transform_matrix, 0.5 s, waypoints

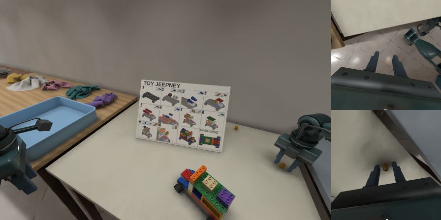R 415 -512 19, 0 0 -100, -89 -45 0, 34. L 340 326 151, 0 -1 -100, -81 -58 0, 37. Base. Camera 119 -7 491, 84 -7 -53, -8 -100 0
right matrix: 0.447 -0.895 -0.001 0.415 -0.895 -0.447 0.000 -0.512 0.000 0.001 -1.000 0.019; gripper: 0.034
left matrix: 0.583 -0.812 0.003 0.340 -0.812 -0.583 -0.007 0.326 0.008 0.002 -1.000 0.151; gripper: 0.037
base: 0.000 0.000 0.000

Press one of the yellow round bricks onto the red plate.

right matrix: 0.447 -0.895 0.000 0.415 -0.895 -0.447 -0.006 -0.511 0.005 0.003 -1.000 0.018; gripper: 0.000
left matrix: 0.584 -0.812 0.003 0.340 -0.812 -0.584 -0.008 0.326 0.008 0.002 -1.000 0.151
